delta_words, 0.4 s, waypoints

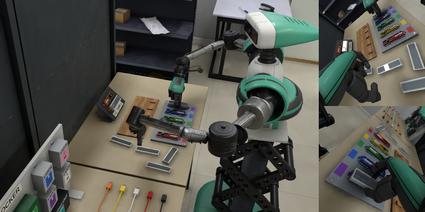R 159 1073 1560, 0 100 -5, -22 -5 -97, 25, tips 14 26 124, 23 65 125, 7 66 124, -10 43 56, -22 41 51. L -23 988 1156, 0 100 0, -6 0 -100, 25, tips 16 -19 106, 16 -74 108, 7 -44 74, -10 -40 66, -21 -39 59. Base. Camera 1946, 3 57 82, 100 -6 0

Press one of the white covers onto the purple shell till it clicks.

R up 3 away 1 tipaway 0 close 13t501503499i500498499m500498499r500500500l501499500 L left 2 cw 1 open 1t500501500i500500500m499500500r500501499l500500500 B500501500
